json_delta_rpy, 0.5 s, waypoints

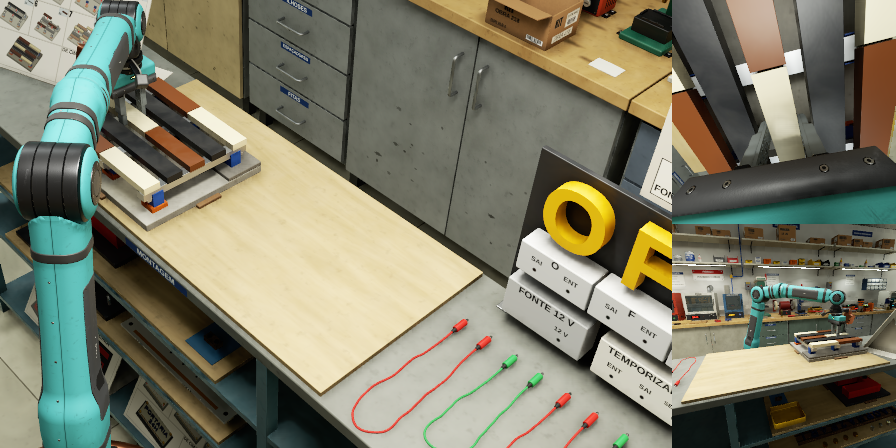R 518 549 955, 0 0 -100, -100 -8 0, 37. Camera -250 -962 2119, 51 55 -66, 77 -64 5

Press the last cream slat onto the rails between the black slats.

{"arm": {"position": {"x": -0.3, "y": -0.1, "z": 6.0}, "rotation": {"roll": -0.1, "pitch": 0.1, "yaw": 0.0}, "grip": 0.47}}
